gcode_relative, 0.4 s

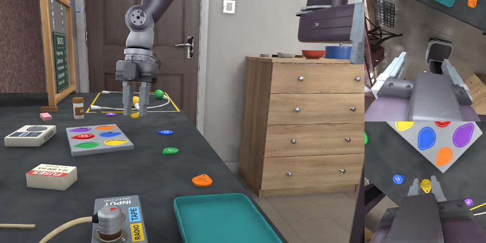R 588 -196 47, 9 16 -98, 83 -55 -1, 31. L 362 288 203, 0 0 -100, 0 -100 0, 94. Camera 704 541 207, -30 -92 -24, -95 31 2

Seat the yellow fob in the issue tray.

T1 G91 G1 X49.8 Y88.8 Z-3.3 A1.4 B-1.9 C-34.1 S22.7
T2 G91 G1 X-0.1 Y0.4 Z-0.1
